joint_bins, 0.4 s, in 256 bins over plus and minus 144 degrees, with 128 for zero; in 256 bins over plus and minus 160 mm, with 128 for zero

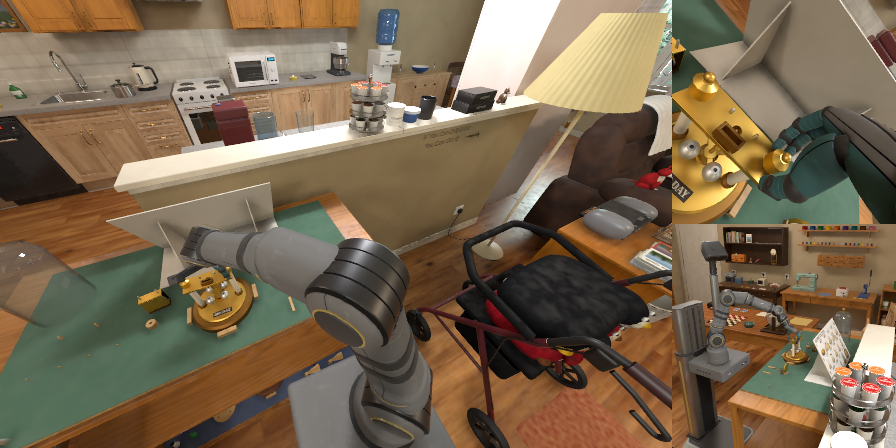R joints -47 12 -8 102 -29 39 53, 455 270 165, -2 -1 -100, 100 10 -2, 29, tips 13 19 104, 20 60 105, 5 59 105. Torso joints 532. Base. Camera 16 129 660, 68 -27 -68, -37 -93 0

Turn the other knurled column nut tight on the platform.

157 131 151 125 163 131 62 90 128 128 128 128 128 128 128 128 128 128 128 128 128
